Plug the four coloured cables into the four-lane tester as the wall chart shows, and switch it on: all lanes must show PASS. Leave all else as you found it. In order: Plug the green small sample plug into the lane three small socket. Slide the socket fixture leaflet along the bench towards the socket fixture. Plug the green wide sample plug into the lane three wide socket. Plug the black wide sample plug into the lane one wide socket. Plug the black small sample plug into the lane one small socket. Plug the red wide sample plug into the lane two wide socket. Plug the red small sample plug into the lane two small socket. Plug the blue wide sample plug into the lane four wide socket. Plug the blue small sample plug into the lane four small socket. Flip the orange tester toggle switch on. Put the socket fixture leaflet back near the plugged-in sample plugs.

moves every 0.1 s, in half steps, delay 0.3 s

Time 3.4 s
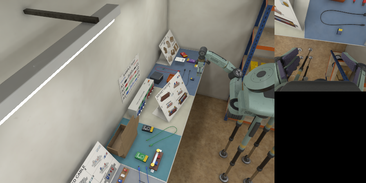C544 R630822635500600500529500596120e700802595

hold
R500494500
R500480500e500482500
R500462500e500464500
R500452500e500452500
R500452500e498452499
R500454500e500456500
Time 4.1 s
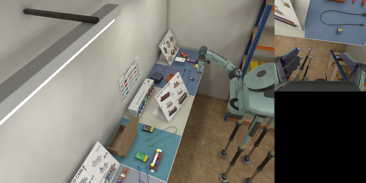C544 R630819636500600500529500596120e699801595

R500468500e504462502
R500486500
R500498500
hold
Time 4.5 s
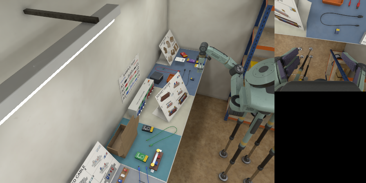C544 R630809635500600500529500596120e699791595

hold
hold
B501500500
B509501496
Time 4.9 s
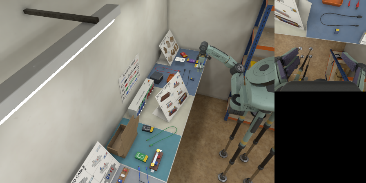C544 R630809635500600500529500596120e700788595

B522502490
B538503483
B551504478
B558504475
B557504475
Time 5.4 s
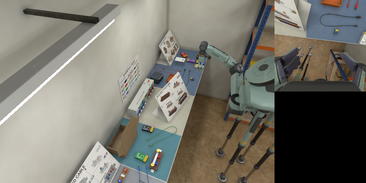C544 R629808637500600500530500595120e697788596

B552504477
B541503482
B526502488
hold
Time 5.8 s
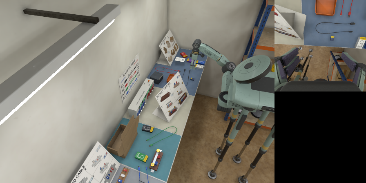C544 R616809650500600500537500593120e682788603

hold
hold
hold
hold
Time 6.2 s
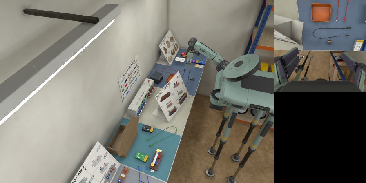C544 R609809657500600500540500592120e674788608

hold
hold
R496500490500498500495
R489500474500496500481
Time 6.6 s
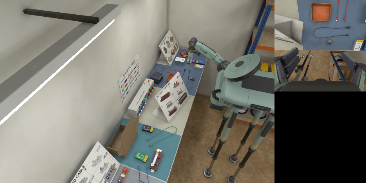C544 R610809656500600500540500592120e675788608

R479500452500494500500
R470500433500492500467e511496494
R462500412500488500500e509492493
R456498399500486500464e505492493
R456498394498486499500e494504504
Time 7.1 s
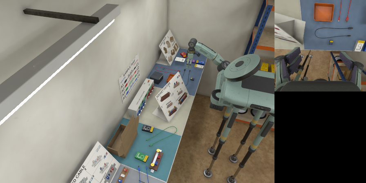C544 R608809651500600500538500593107e676788608

R454500393497486501464e485506509
R452500393497486501500e480496507
R452500394498486499472e470496509
R452500394498486499500e460498513
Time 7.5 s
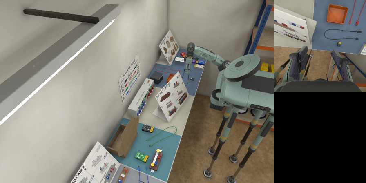C544 R599809632500600501529499596071e677787607

R450502398497484501488e451504518
R446504397497484501500
R444506398497482501500
R444506398498482499500
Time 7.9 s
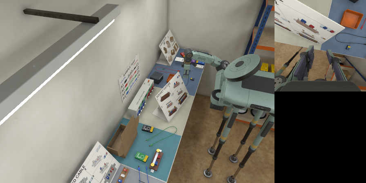C544 R590809610500600501520499598035e671787608

R442506397498482499500e430472496
R443506400498482499500e428470491
R442506401499482502500e424472489
R441508399499482502500e413478489
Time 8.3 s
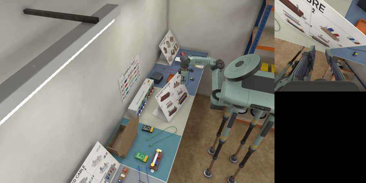C544 R579810588500600501508499600032e658785611

R441508399499484502500e397498493
R440506401497484501500e393502487
R440508401497482501500e388508483
R442510401499482502500e387510475
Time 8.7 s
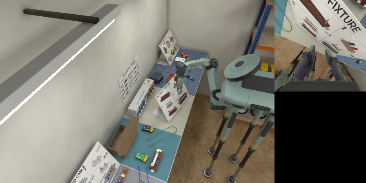C544 R567811568500600501495499600032e642779608

R441512403499484502500
R437520408499484502500
R434526415499486502500e397522456
R429536417499486502500e396534453
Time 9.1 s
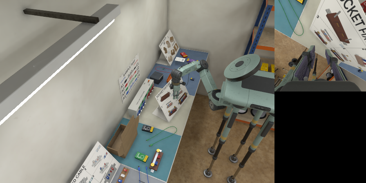C544 R555813547500600501483500598032e619780604

R426544423498486499500e407528447
R424546424499486502500e419518441
R427546427499488502500e427518441
R425546427499488502500e431522438
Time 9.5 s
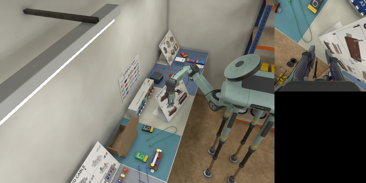C544 R542818529500600501472500596032e597783595

R422548428499488502500e431524432
R424548428499488502500e438526430
R425552431498488504500e443530430
R428560434498488504500e447534430
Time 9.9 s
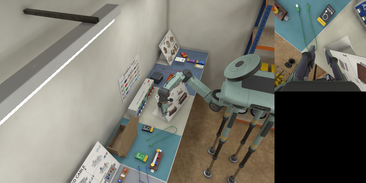C544 R527828512501600500463500593032e581787581

R432568440499490502500
R439576450499492502500
R443584456
R448582463500496504500
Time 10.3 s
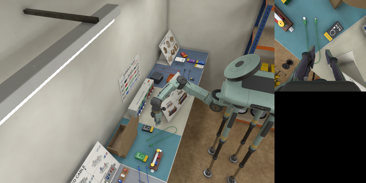C544 R512839498501600500456500590032e568793566

R457572469501496503500e479534456
R468552478
R479530487499498502500
R489516495
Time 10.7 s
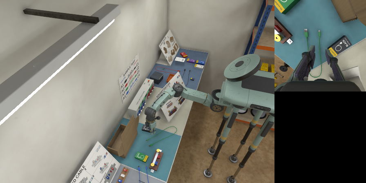C544 R500855488501600500452500588032e561803554

hold
hold
hold
hold
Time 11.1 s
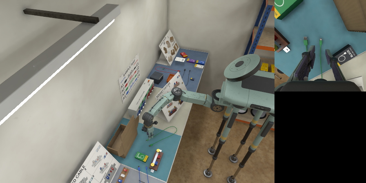C544 R496863484501600500450500587032e558807548

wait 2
R498510499500502500500
R498522499
R496538498500504500500
R496546498500504500500
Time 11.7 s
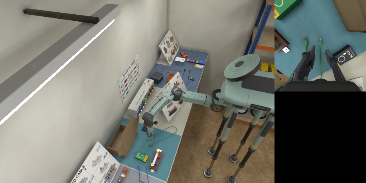C544 R495863484500600500450500587032e559807548

R498544499500504500500
R500532500
R500520500e501502503
R500512500
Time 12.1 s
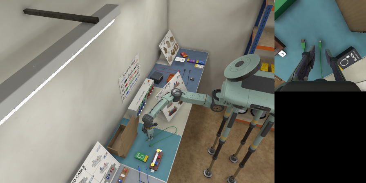C544 R495869484500600500452500588032e558811548

R499504502
R500502500
R498500499500502500468
hold
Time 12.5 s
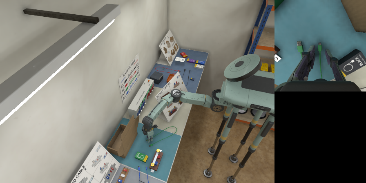C544 R495874484500600500453500588032e558813549

R500502500500500500500
hold
hold
hold
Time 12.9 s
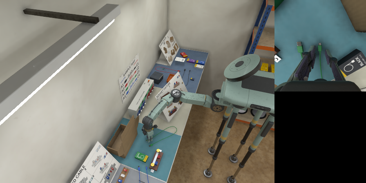C544 R495875484500600500454500589027e558813548

hold
hold
hold
hold
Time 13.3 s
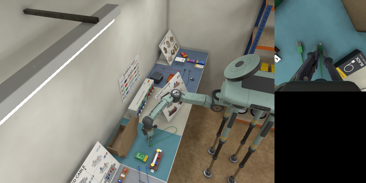C544 R495875484500600500454500589011e558813549

R500494500
R502486501
R506472502
R511458505
R517440507
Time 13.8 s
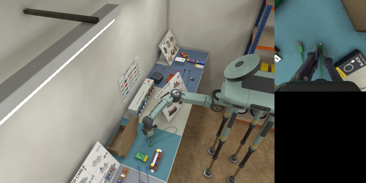C544 R495874484500600500454500589010e558813549

R522428509500502500500e511460515
R529416513e516450520
R535404515e519446521
R538398514501502498500e521448518
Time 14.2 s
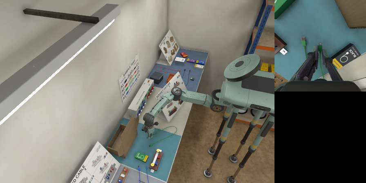C544 R497864485500600500454500589010e559809551

R534398512500504500500e521450513
R528396510498502506500e525448517
R525394508495502513500e531446524
R518394503492502525500e534450532
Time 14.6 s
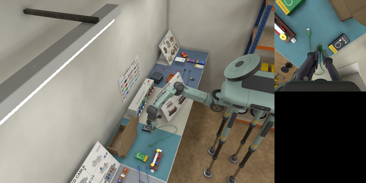C544 R504844488499600500455499589010e563798555

R512394498490502535500e531470539
R507390494487502540500e523488538
R501390494486502542500e519494532
R497388492486502544500e514496523
